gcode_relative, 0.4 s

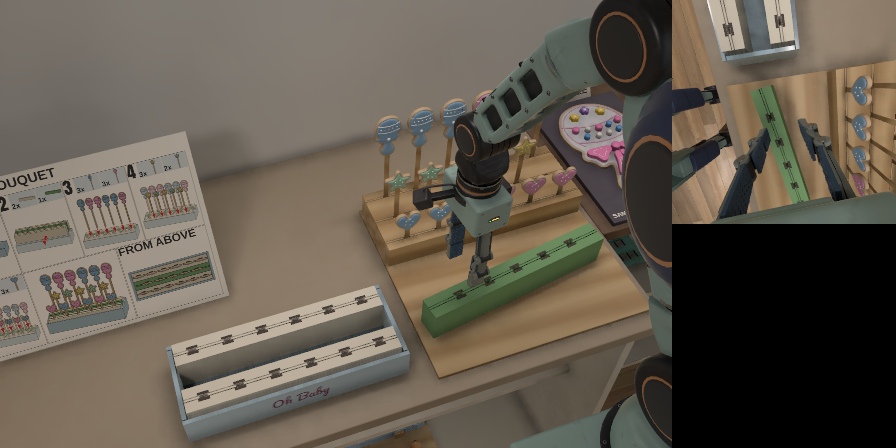R 443 50 125, 1 0 -100, 99 12 1, 51. Base. Camera -210 452 1095, 62 -18 -76, -32 -95 -3

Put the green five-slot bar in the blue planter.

G91 G1 X-4.6 Y-78.6 Z-3.8 A0.0 B0.3 C1.7 S54.5
